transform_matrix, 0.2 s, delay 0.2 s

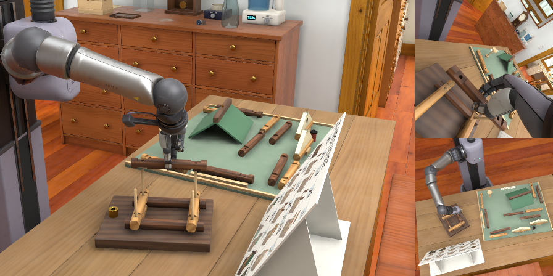R 479 -326 137, 1 -8 -100, -12 99 -8, 16, tips 12 26 104, 20 54 105, 5 54 105, -8 36 47. Base. Camera 738 -1375 643, -15 91 -38, 99 17 2
matrix: -0.993 -0.117 0.009 0.479 -0.117 0.990 -0.076 -0.326 0.000 -0.077 -0.997 0.137; gripper: 0.016; thumb: 0.012 0.026 0.104; index: 0.020 0.054 0.105; middle: 0.005 0.054 0.105; ring: -0.008 0.036 0.047
base: 0.000 0.000 0.000

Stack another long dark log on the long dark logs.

matrix: -0.993 -0.114 0.004 0.480 -0.114 0.992 -0.048 -0.327 0.001 -0.048 -0.999 0.129; gripper: 0.001; thumb: 0.013 0.037 0.101; index: 0.019 0.048 0.104; middle: 0.005 0.048 0.103; ring: -0.008 0.036 0.046
